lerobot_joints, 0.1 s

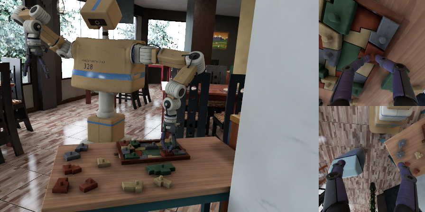R joints 131 25 -104 106 -84 35 79, 359 -197 1089, 0 0 -100, 0 100 0, 126, tips 0 -74 146, 0 74 147. L joints 87 81 -124 107 -52 -10 -6, 243 489 766, 1 -3 -100, 48 87 -2, 8, tips 0 15 145, 0 -10 146. Torso joints 500. Base. Camera 1349 796 1261, -92 -30 -23, -32 95 5
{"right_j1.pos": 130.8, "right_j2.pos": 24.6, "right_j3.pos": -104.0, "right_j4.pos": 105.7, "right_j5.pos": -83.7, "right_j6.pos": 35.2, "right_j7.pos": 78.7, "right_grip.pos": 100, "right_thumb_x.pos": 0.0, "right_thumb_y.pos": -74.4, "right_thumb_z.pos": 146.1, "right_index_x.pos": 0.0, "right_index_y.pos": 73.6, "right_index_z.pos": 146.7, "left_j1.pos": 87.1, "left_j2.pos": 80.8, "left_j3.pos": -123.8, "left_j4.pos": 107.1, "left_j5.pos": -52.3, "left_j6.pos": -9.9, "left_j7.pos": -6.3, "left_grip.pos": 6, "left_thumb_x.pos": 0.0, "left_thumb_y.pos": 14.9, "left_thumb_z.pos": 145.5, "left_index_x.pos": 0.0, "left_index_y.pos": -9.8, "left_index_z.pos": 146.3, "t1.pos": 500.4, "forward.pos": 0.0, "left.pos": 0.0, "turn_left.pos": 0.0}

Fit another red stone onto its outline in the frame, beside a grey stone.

{"right_j1.pos": 130.8, "right_j2.pos": 24.6, "right_j3.pos": -104.0, "right_j4.pos": 105.8, "right_j5.pos": -83.7, "right_j6.pos": 35.2, "right_j7.pos": 78.7, "right_grip.pos": 100, "right_thumb_x.pos": 0.0, "right_thumb_y.pos": -74.4, "right_thumb_z.pos": 146.1, "right_index_x.pos": 0.0, "right_index_y.pos": 73.6, "right_index_z.pos": 146.8, "left_j1.pos": 86.8, "left_j2.pos": 80.5, "left_j3.pos": -123.9, "left_j4.pos": 106.8, "left_j5.pos": -51.8, "left_j6.pos": -9.9, "left_j7.pos": -6.4, "left_grip.pos": 0, "left_thumb_x.pos": 0.0, "left_thumb_y.pos": 2.7, "left_thumb_z.pos": 140.5, "left_index_x.pos": 0.0, "left_index_y.pos": 8.1, "left_index_z.pos": 137.4, "t1.pos": 500.5, "forward.pos": 0.2, "left.pos": -0.1, "turn_left.pos": 0.0}
